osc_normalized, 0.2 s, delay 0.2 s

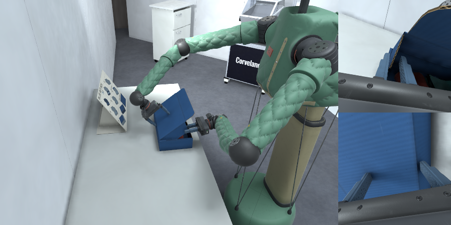R 746 -115 110, -67 0 -74, 74 1 -67, 106. L 622 47 132, 99 6 -14, 7 -99 10, 22. Base. Camera 885 1196 1013, -12 -83 -55, -99 14 0

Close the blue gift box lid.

[-0.020, 0.003, -0.010, -0.003, -0.105, -0.002, -0.92, -0.188, 0.016, 0.004, 0.006, 0.059, -0.001, 0.59, 0.000, 0.000, 0.000]
